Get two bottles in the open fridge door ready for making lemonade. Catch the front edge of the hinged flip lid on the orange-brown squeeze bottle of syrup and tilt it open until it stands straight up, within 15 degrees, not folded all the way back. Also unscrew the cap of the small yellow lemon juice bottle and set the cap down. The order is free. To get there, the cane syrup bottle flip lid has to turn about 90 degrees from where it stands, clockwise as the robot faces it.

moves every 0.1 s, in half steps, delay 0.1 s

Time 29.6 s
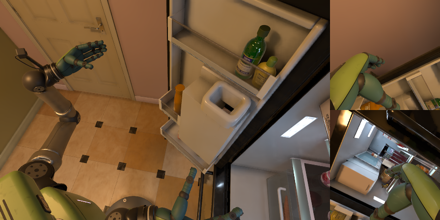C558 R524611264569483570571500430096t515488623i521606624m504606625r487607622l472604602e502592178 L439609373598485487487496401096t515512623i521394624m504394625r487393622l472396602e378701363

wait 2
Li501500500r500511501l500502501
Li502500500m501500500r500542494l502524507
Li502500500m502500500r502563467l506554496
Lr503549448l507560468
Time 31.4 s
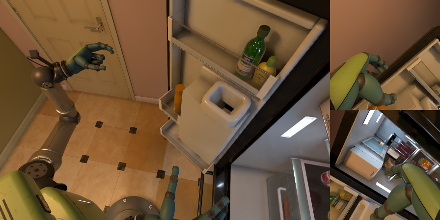C558 R514608267551498586586498449096t515488623i521606624m504606625r487607622l472604602e503598166 L449614372597505476475519405060t515492624i524416626m506417625r490460566l478461560e377701363

R459484510483470507500 L541514498530512518500t501483499i499508500m500506499r500500498l501500498
R462484511483470507500e524530474 L541514498530512518500t500499500i500500499m500501500r500500499l501500500
R464484511485470506500 L541516496530512518500t500489499i500506499m500506499r500500499l500500499
R467486510487472506500 L541516496530512518500t499506500i500497500m501498500r500500501l500500501
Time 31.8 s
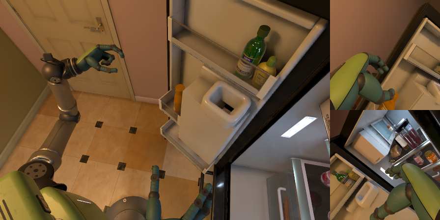C558 R504605270530511595595499470096t515488623i521606624m504606625r487607622l472604602e507603160 L458618371592525471463536414047t515483624i524421625m506421625r490460565l479461559e379698364

R473490506491478505500 L541514496529512519500
R482492503492486502500 L542514494530512518500
R492496502496494501500 L542514494530512516500i500499500
L541516496530512516500
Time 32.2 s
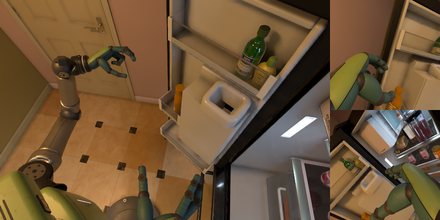C558 R500604271519517597598500481096t515488623i521606624m504606625r487607622l472604602e508606158 L467622369585543470450549428053t515487624i523419625m507419625r490460566l479461560e382694366

R500500500500498500500 L543516496530512518500
L542514494529512519500
L542514494529512519500
L540514494530512518500
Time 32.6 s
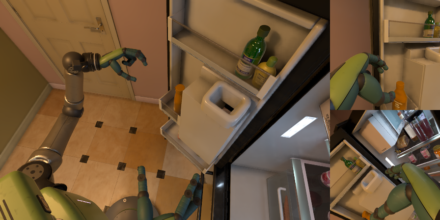C558 R500604271518517597598500482096t515488623i521606624m504606625r487607622l472604602e509606158 L475626368576560475437556446054t515487624i523419625m507419625r490460566l479461560e387688367

L542516494530512518500
L541516492530512516500
L542516494530512518500
L542516494530512518500
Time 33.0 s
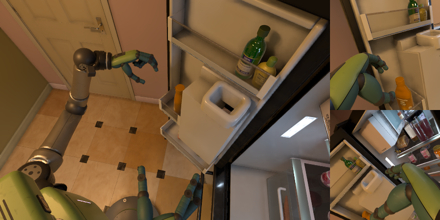C558 R499604271518517597598500482096t515488623i521606624m504606625r487607622l472604602e509606158 L484630367564575484425557466054t515487624i523419625m507419625r490460566l479461560e394683368

L541516492530512518500
L541516492529512519500
L542516494528512517500
L541516492530512516500
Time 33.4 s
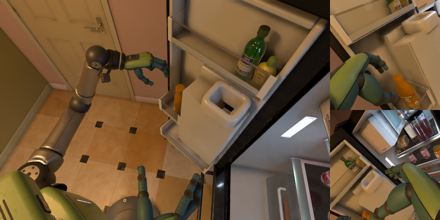C558 R500604271518517597598500482096t515488623i521606624m504606625r487607622l472604602e509606158 L493634366553585497416552486054t515487624i523419625m507419625r490460566l479461560e401677368

L541516492530512518500
L541516492530512518500
L543518491530512518500
L541518492530512516500
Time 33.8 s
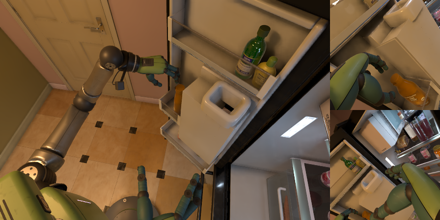C558 R500604271518517597598500482096t515488623i521606624m504606625r487607622l472604602e509606158 L502638365541590513409541505054t515487624i523419625m507419625r490460566l479461560e409671367

L541518492530512516500
L538516493527510515500
L527512494520508513500
L519508494515506508500
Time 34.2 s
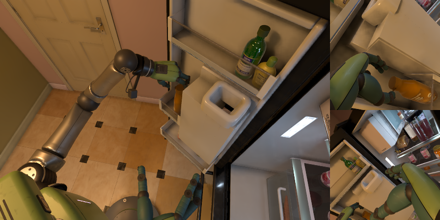C558 R500604271518517597598500482096t515488623i521606624m504606625r487607622l472604602e509606158 L510641363533590528406528519054t515487624i523419625m507419625r490460566l479461560e415666364

L510504499507502504500
L504502499
hold
L500500500
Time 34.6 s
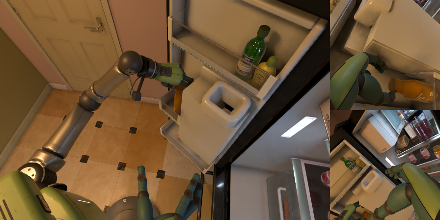C558 R500604271518517597598500482096t515488623i521606624m504606625r487607622l472604602e509606158 L511642363532590531406526521054t515487624i523419625m507419625r490460566l479461560e416666364

hold
L501504504
L500514508500498500500
L502524512500496500500
L502530514500494500500
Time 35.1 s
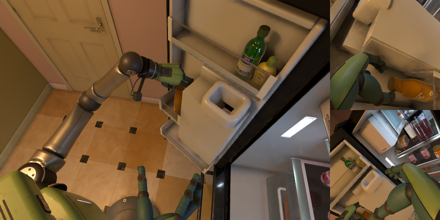C558 R500604271518517597598500482096t515488623i521606624m504606625r487607622l472604602e509606158 L511645365531589532405526519054t515487624i523419625m507419625r490460566l479461560e416667364

L504528513
L505524511
L504514507
hold
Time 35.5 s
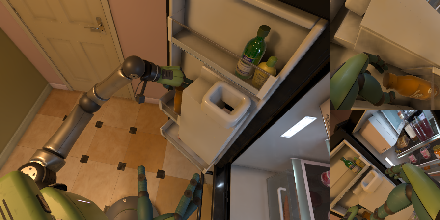C558 R500604271518517597598500482096t515488623i521606624m504606625r487607622l472604602e509606158 L512650367531590532405526518054t515487624i523419625m507419625r490460566l479461560e415670365

L500500500
Lt500496500i500503500m500503500
L500502500t500490500i500509500m500508500
Lt500488500i500512500m500512500
Lt500490500i500511500m500511500
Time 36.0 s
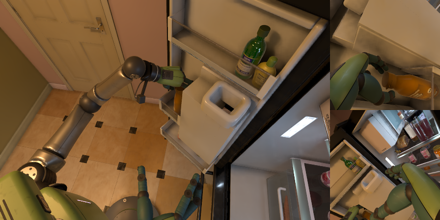C558 R500604271518517597598500482096t515488623i521606624m504606625r487607622l472604602e509606158 L512650367531590532405526518042t515481624i523425625m507424625r490460566l479461560e415671365

Lt501492499i500503499m499503499r500500499l500500499
Lt502478494i499508498m499508497r500500497l500500498
Lt504465487i498514495m499514494l501500497
Lt504466487i498517495m500516494r500500497
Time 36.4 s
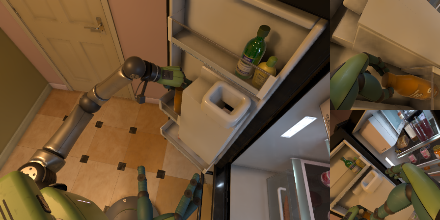C558 R500604271518517597598500482096t515488623i521606624m504606625r487607622l472604602e509606158 L512650367531590532405526518032t515476624i524429625m506428625r490460564l479461558e415671365

L500498500t504466487i498520494m500519493r500500497l501499497
Lr500500497
Lm499519493r500500497l500500498
Lr500500497l500500498
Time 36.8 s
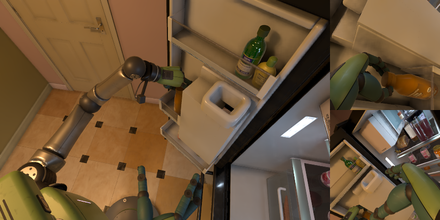C558 R500604271518517597598500482096t515488623i521606624m504606625r487607622l472604602e509606158 L512650367531590532405526518031t515475624i524429625m507429625r490460560l479460555e415671365

L500500500t503467487i498518495m499517494l500500498
Lt503468488r500499498l500499498
Lt503469489r500499498
Lt503470489i497517495m499516494l500499499
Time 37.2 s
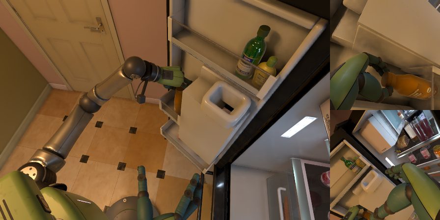C558 R500604271518517597598500482096t515488623i521606624m504606625r487607622l472604602e509606158 L512650367531590532405526518031t515475624i524429625m506429625r490459558l479460552e415671365

Lt503471490i497516496r499499499l500499499
L498500501501500502500t503472490m500515495
L494500502502500506500
L490498501501500510500m500515495r500498499
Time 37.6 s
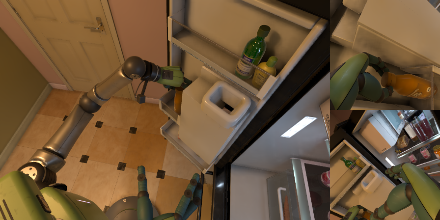C558 R500604271518517597598500482096t515488623i521606624m504606625r487607622l472604602e509606158 L512650368529590533405524518031t515475624i523429625m506429625r490459557l478459551e415670365

L486498502502500514500
L482500503503500518500
L478500504504500522500t500471490
L480500504504500522500
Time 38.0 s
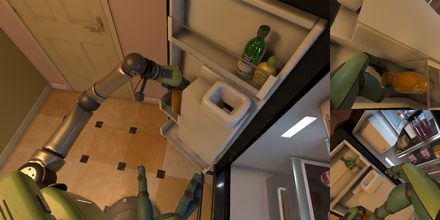C558 R500604271518517597598500482096t515488623i521606624m504606625r487607622l472604602e509606158 L508650368518592535402512518030t518475624i523429625m506430624r490457556l478459551e415666364

L484498503503500524500t498472490i499516496m500512496
L488498502503500524500
L494500500504500520500t497472490i499515496
L498500501502500514500
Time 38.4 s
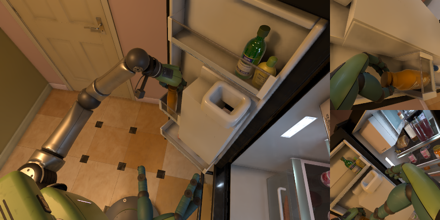C558 R500604271518517597598500482096t515488623i521606624m504606625r487607622l472604602e509606158 L505649369504593537402497518029t515475624i524430625m506431624r490457556l478459551e418660363

L500502500501500510500t500474491
Lt506477492i499512497m499512496
Lt507479494i499511498m499510497
Lt506481495i499509499m500509498
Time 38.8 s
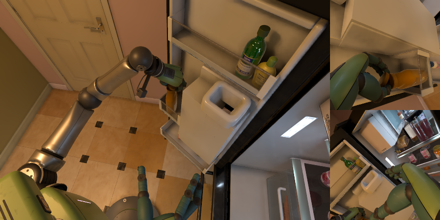C558 R499604271518517597598500482096t515488623i521606624m504606625r487607622l472604602e509606158 L504649369500593538402493518022t512471623i524434624m506433624r490457556l478459551e419658362

Lt505484496i499507499m500506499
Lt504488497i499505499m500504499
Lt503492498i499503499m500502499
Lt503496499i500501500m500500499
